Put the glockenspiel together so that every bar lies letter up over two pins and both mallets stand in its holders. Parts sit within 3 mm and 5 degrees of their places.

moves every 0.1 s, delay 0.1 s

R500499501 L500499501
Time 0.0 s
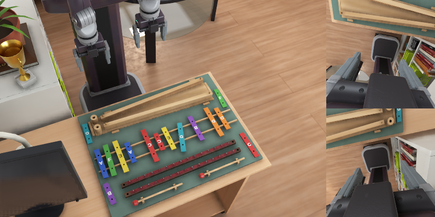C556 R439744459499600501408500461094e427619473 L491735480500600499408500462094e488612506

R496496498 L505496501
R490490494 L512492502
R482482488 L521486503
R474474483 L530481504
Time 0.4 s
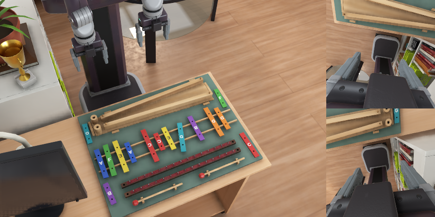C556 R435740456500600501408500461094e423616474 L497732481500600499408499462094e491610508

R470470480 L530482503
R470471480 L522486503
R474475482 L514491502
R481482487 L506496501
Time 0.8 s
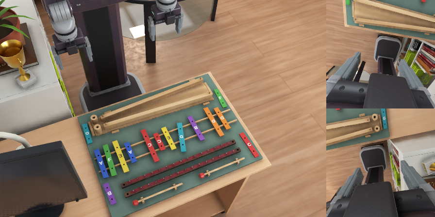C556 R423728448501600501408501461094e410608476 L507726482500600499408499462094e495607514

R489490493
hold
R499498500
hold
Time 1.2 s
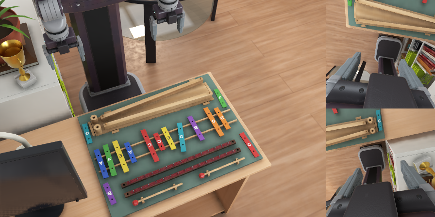C556 R421725445500600501408500461094e408607477 L507725482500600500408500462094e495607514

hold
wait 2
R500499502 L499499501
hold
R499499502
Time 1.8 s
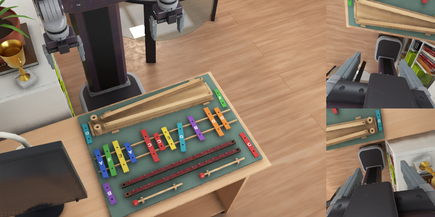C556 R421725446500600501408500461094e408607477 L507725482500600499408500462094e495607514

hold
hold
B501501500
B509505501
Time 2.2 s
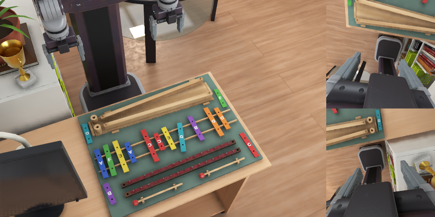C556 R421725446500600501408500461094e409607477 L507725482500600499408500462094e495607514

L500499501 B521511502
B534518503
B544523503
L505502497 B549526504
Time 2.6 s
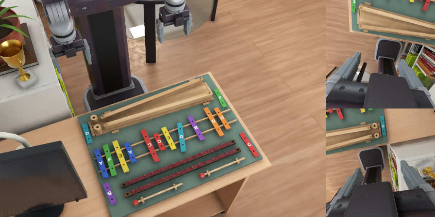C556 R432725437500600501408500460094e421607468 L518725473500600499408500461094e507607504

B549526504
B545524504
B536519503
B522512502
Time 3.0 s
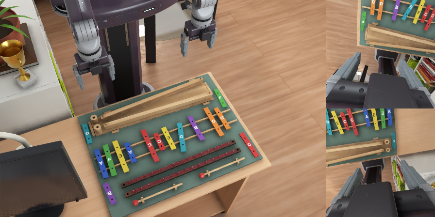C556 R452725422499600501409500459094e438607454 L537726460500600500408500460094e524607492

B509505501
hold
hold
hold
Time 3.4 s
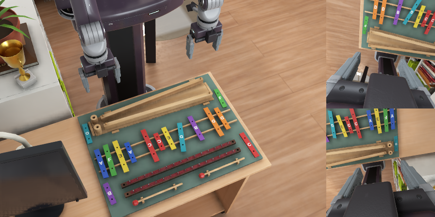C556 R452725422500600501409500459094e440607453 L538725460500600499408500460094e526607491

hold
hold
hold
hold
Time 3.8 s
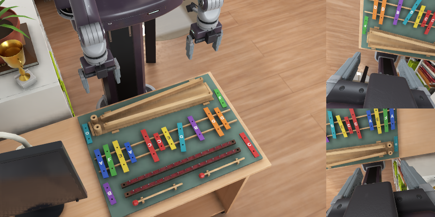C556 R453725421500600501409500459094e440607452 L539726458500600500408500460094e526607491

hold
hold
hold
R500503500e500504500 L500503500e500504500
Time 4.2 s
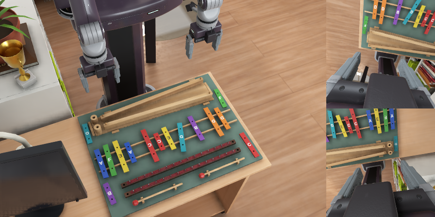C556 R453725421500600501409500459094e440607452 L538725459500600499408500460094e526607491

R500508501e500509500 L500508501e500509500
R500513501e500514500 L500513501e500514500
R499518501e500519499 L499518501e500519499
R499523501e501523498 L499524501e501523497
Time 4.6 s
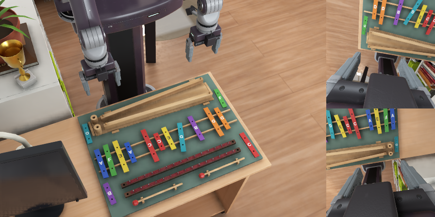C556 R453731421500600501409500459094e440613452 L539731459500600500408500460094e526613490

R500526501e502524496 L500526501e502525496
R500524501e501523498 L500523501e501523499
R500520501e500521501 L500520501e500521501
R499519502e499521501 L499519502e499521501
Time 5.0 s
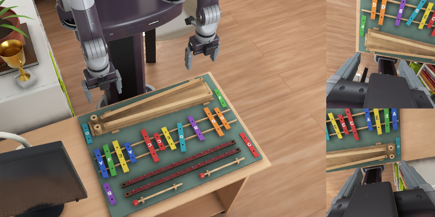C556 R453742421500600501409500459094e441623451 L539742459500600500408500460094e527623489

R499520502e500521500 L499519501e500521500
R500521501e500521499 L500520501e500521499
R500521500e501521499 L500521500e501521499
R500519501e500520501 L500520501e500521500
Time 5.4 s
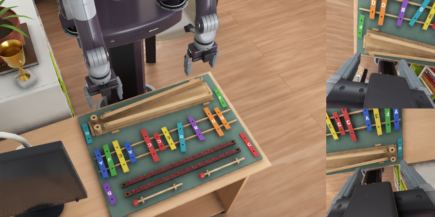C556 R453751421500600501409500459094e441632451 L539751459500600500408500460094e527632489

R499519501e499520501 L500519501e500521501
R499519502e500521501 L500519501e500520501
R500521501e500521500 L499521501e500521500
R500521501e500522500 L499521501e500522500
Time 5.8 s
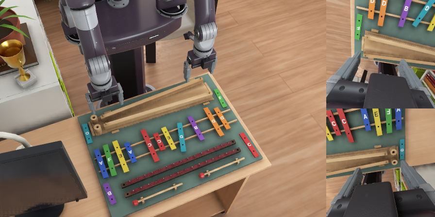C556 R453760421500600501409500459094e441641451 L539760459500600499408500460094e527641489

R500521500e500522500 L500521501e500522500
R500521501e500521500 L500521501e500522500
R499520501e500521500 L500520501e500521501
R499516501e499519503 L500516500e499519503
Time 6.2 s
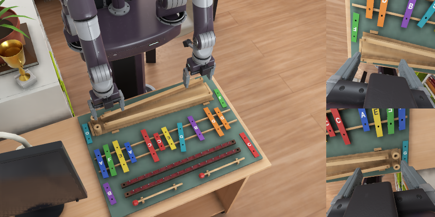C556 R453769421500600501409500459094e441650451 L539770459500600500408500460094e527651489

R500511501e498515505 L499511501e498515505
R500506501e499508503 L499506501
hold
hold
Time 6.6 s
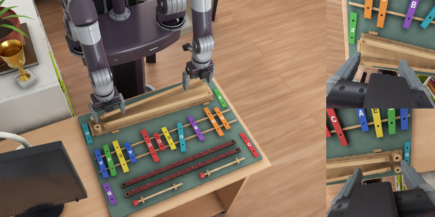C556 R453773421500600501409500459094e440654453 L539773459500600499408500460094e526654491

L500500501
hold
R500499501500500500460 L500500501500500500460
R503501495500500500460 L502501495500500500460
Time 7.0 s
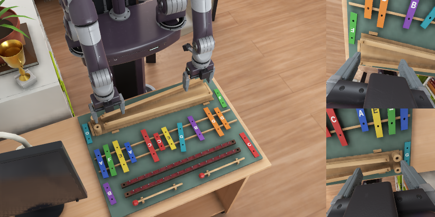C556 R453773421500600501409500459076e440654452 L539773459500600500408500460064e526655491

R507504484500500500460 L507504485500500500460
R513508470500491500471 L513508470500509500478
R519512457499477500500 L519512456500523500500
R523514449499465500500 L523514447499535500500
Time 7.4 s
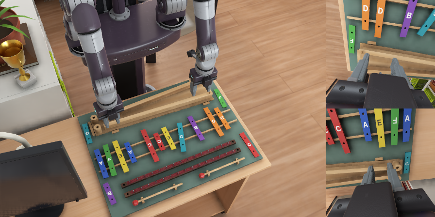C556 R458776409499600501416500445032e444660444 L544776447500600500403500475052e530660482

R525515444499457500500 L526515443499544500500
R526515443499453500500 L526515442499548500500
R526516443499451499500 L526515442499549499500
R525515445499450499500 L525514444498549499500
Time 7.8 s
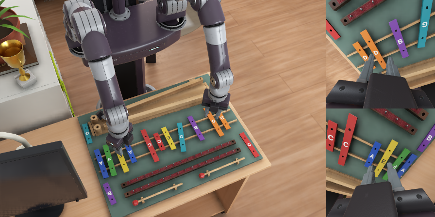C556 R470783384499600502469501405032e451676429 L555783422500600501409499542032e537676467

R522514450499451499500 L522513448498549500500
R518511460498457499500 L518510458498544500500
R513507472498464499500 L513507471498536499500
R507503485498477499500 L507503484498524499500
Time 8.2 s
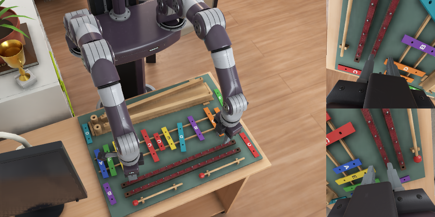C556 R478788367500600502532502405032e455692420 L563788403500600501452499588032e541693458

R502500495499490500500
hold
hold
R500501501499500499494 L500500500499500500494
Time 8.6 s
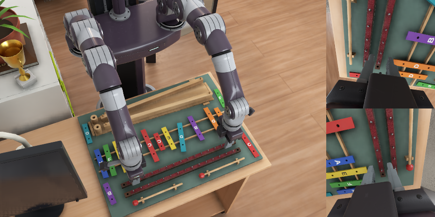C556 R478788365500600501541501409032e455694419 L564788402500600499460501592032e541695457

R499505501 L500504500
R499509502500500500500 L500510501500500500500
R499514501 L500515501
R500517501 L501516501
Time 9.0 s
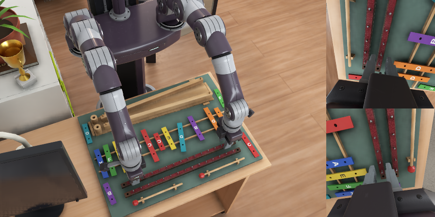C556 R478793365500600501541501409026e455697419 L564792402500600499460501592026e541698456

R500515501 L500514501
R500509501 L500509501
R499503501
R499500501500500500474 L499500501500500500474
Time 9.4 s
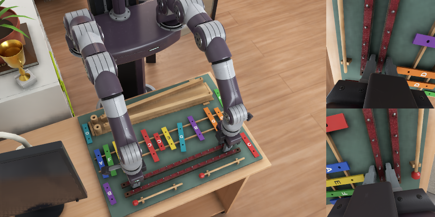C556 R478797365500600501541501409026e456700418 L564797402500600499460501592026e542701456

L499499501
hold
hold
R500498501 L500498501
R500490501 L500490501
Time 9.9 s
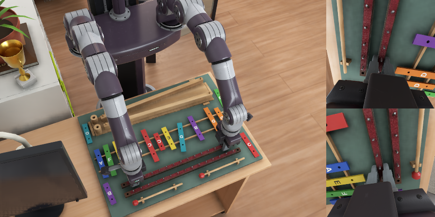C556 R478797365500600501541501409015e456700418 L564796402500600500460500592015e542701456

R499481503 L499481503
R495473513 L495473514
R491471526 L490470527
R486478540500499500500 L484478543
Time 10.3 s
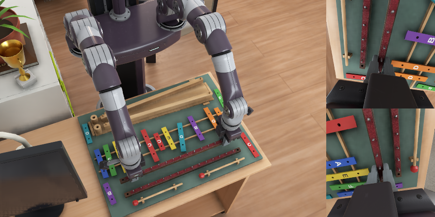C556 R477788370500600500541500409015e454688422 L562787407500600499460501592015e540689460

R482489551 L480489554501499500500
R480497556501499500500 L478496559501499500500
R480499557 L478499560
R480500557501499500500 L478500560501499501500
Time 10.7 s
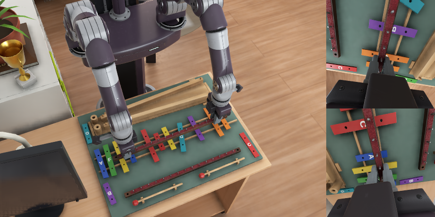C556 R468785393501600500542500409015e450673433 L554784430501600498459502591015e536672471

R480500557501498500500 L478500561
R481500557 L478500560501499501500
R481501556 L478500559501499501500
R482501551501499500500 L479500554501499500500
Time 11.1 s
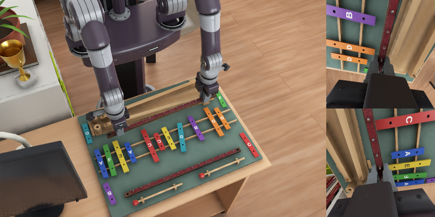C556 R459785419501600500544500410015e447664443 L544785459501600498457502590015e532663482

R485500544 L482500547
R489500533501499500500e498495510 L486500535501499501500e498493508
R493500522 L491500523
R497500511 L495500511
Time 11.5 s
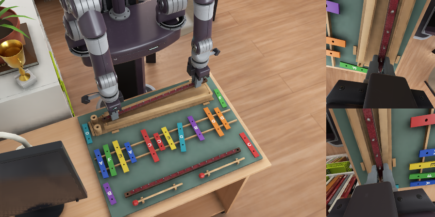C556 R455785431500600500545500411015e446661448 L539785471500600499456501590015e531660487

R499500504
hold
hold
R498500505 L497500504
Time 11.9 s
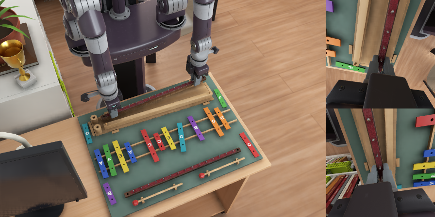C556 R454786432500600501545500411015e446661448 L539785472500600499456501590015e531660487

R496500510501500501500 L495500509
R494501512 L494501511
R494502511 L494502510
R497502507 L496502506e497503503
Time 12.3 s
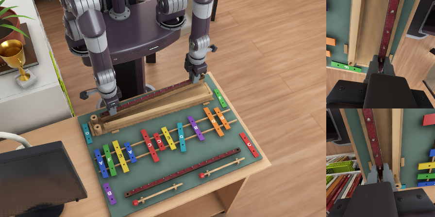C556 R452786436500600502545502410015e445661449 L536786476500600499456501590015e531660488

R499502503e501502498 L498502503e498503504
R500504501e503503493 L499504501e499505501
R500506500 L500506500e501506497
R500508501 L499507500e500507497
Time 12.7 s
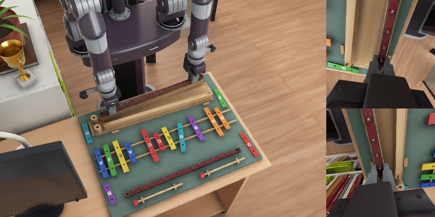C556 R452788436500600502545502411015e446662447 L536788476500600499456501590015e531662488

R500506501 L499505500
R500503501 L499502501
hold
hold
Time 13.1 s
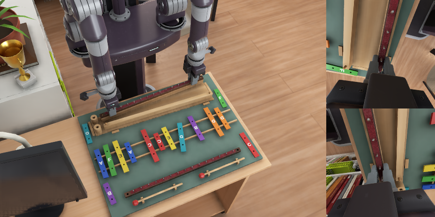C556 R452790436500600501545501411015e446663447 L536789476500600499456501590015e531664488

R500502501500500500511 L499500501501500500511
hold
L500500500
hold
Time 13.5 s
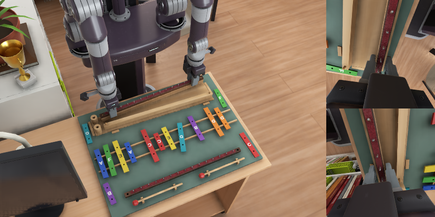C556 R452790436499600502545502411026e447664447 L536790476500600500456500590026e531664487

R500497501 L500497501
R500487501e498489505 L499487501e493491512
R500477499 L500478499
R503477490499500499500 L504478488499500499500
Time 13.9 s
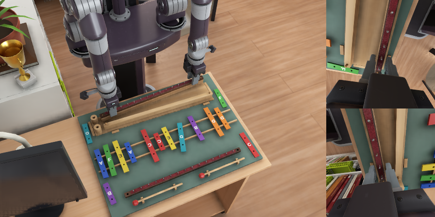C556 R452785436500600501545501411026e445660449 L536785476500600500456501590026e529660492

R509482476499500499506 L510485474499501499506
R515490460499501500500 L516492457499501500500
R519496447499501500500 L521497445498501500500
R522498442499501499500 L523499440
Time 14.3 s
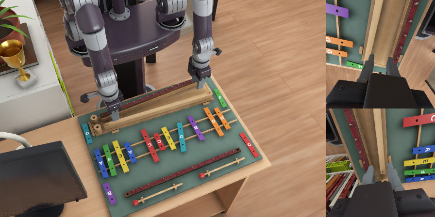C556 R459780417501600500544500410032e445660447 L544780456501600498457503590032e530660488

R522498441498501499500 L523499439498501499500
R522499441497501499500 L523499440
R522499441 L523499440497500499500
R522499441497501499500 L523499439497500499500
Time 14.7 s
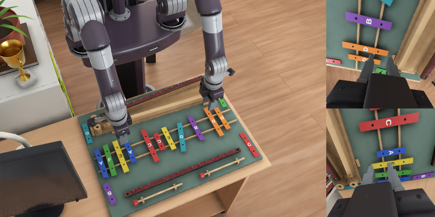C556 R468780394501600498543498410032e449668436 L553780433502600496458504591032e534669476

R522499441 L523500439497501499500
R522500441497501499500 L523500439497501499500
R522502442 L523502440497501498500
R520508448497501498500 L520507446
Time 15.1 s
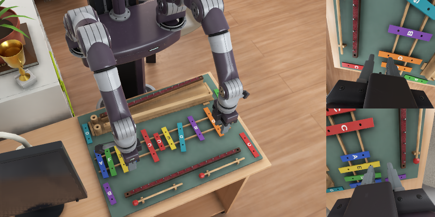C556 R478781369502600496542496409032e453684424 L563780406503600494459507591032e539684463

R516515457496501498500 L517512454497500499500
R510518474 L511516470496501499500
R504517489 L506516486
R501509498 L502510496
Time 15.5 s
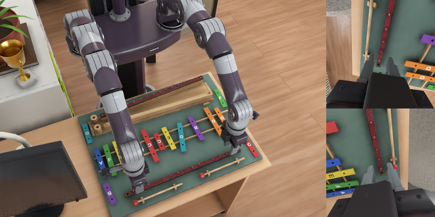C556 R482788356503600494541493409032e456699418 L568787392503600491460509591032e541700456

hold
R500500501
hold
R499501501499500500494 L500500501499500500494
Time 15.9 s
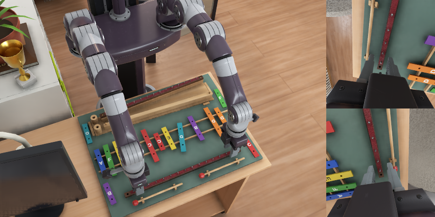C556 R483789356504600493541492409032e456700417 L568788392504599491460510591032e542701456

R499504503500501500500 L499504502500500500500
R499509504502501500500 L499510504502500500500
R499515503502500501500 L499515503
R499518502 L500517501501500501500
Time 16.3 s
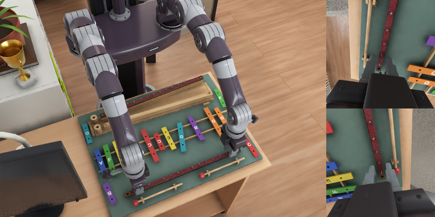C556 R482794357503600495540494409026e456703417 L568793393503600492460508591026e542704455

R500515501500500500500 L500515501
R500510501 L500510501
R499504501
R499501501500500500474 L499500501499500499474
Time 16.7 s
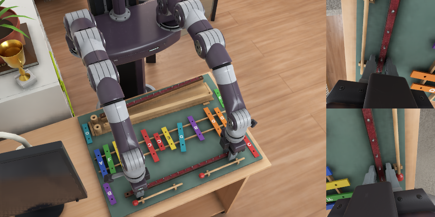C556 R482798357503600495540494409026e456707416 L568797393503600493460508591026e542709454

hold
L500499501500500500500
hold
R500498502 L500498501
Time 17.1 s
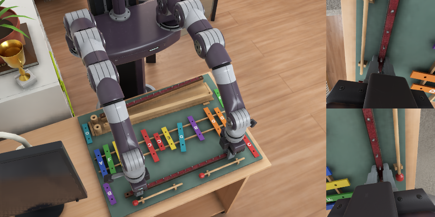C556 R482798356503600495540494409015e456707416 L568797393503600493460508591015e542708454

R500489502 L500489501
R499479504 L498479504
R494471517 L494471516500500500500
R488470533501501500500 L488470531501501501500
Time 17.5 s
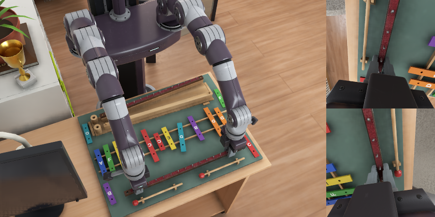C556 R481791359503600494540494409015e456698418 L567790395503600492461508592015e541699457

R483478549502501501500 L483478546502501501500
R479490560503501501500 L479490556503501501500
R478497564503501501500 L478497560503501501500
R477499565503501501500 L478500561503501501500
